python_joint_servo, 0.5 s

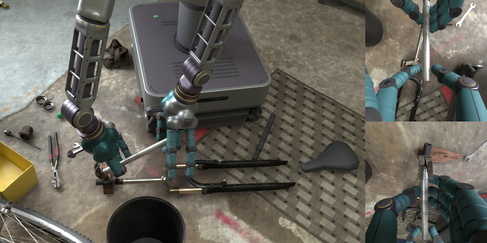R joints 35 111 -30 37 42 40 112, 517 -398 154, -7 32 -94, -98 -18 1, 14, tips 0 -27 231, 37 16 234, 0 15 235, -37 15 234. L joints -19 115 -7 65 133 3 -102, 493 -228 215, 5 -28 -96, -99 -17 0, 28, tips 0 30 232, 37 -164 207, 0 -27 235, -37 -163 207. Torso joints 17. Camera 1372 -421 1402, -62 18 -76, 20 98 7
right.servo_j([0.609, 1.934, -0.532, 0.646, 0.730, 0.704, 1.948])
right.gripper.move(0.014)
right.move_thumb(0.000, -0.027, 0.231)
right.move_index(0.037, 0.016, 0.234)
right.move_middle(0.000, 0.015, 0.235)
right.move_ring(-0.037, 0.015, 0.234)
left.servo_j([-0.337, 2.015, -0.129, 1.139, 2.327, 0.053, -1.774])
left.gripper.move(0.028)
left.move_thumb(0.000, 0.030, 0.232)
left.move_index(0.037, -0.164, 0.207)
left.move_middle(0.000, -0.027, 0.235)
left.move_ring(-0.037, -0.163, 0.207)
torso.move(0.017)

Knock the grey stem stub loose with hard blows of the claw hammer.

right.servo_j([0.605, 1.930, -0.531, 0.654, 0.731, 0.700, 1.948])
right.gripper.move(0.000)
right.move_thumb(0.000, -0.010, 0.224)
right.move_index(0.037, 0.007, 0.231)
right.move_middle(0.000, 0.004, 0.231)
right.move_ring(-0.037, 0.007, 0.231)
left.servo_j([-0.402, 2.030, -0.105, 1.070, 2.339, -0.135, -1.737])
left.move_index(0.037, -0.164, 0.206)
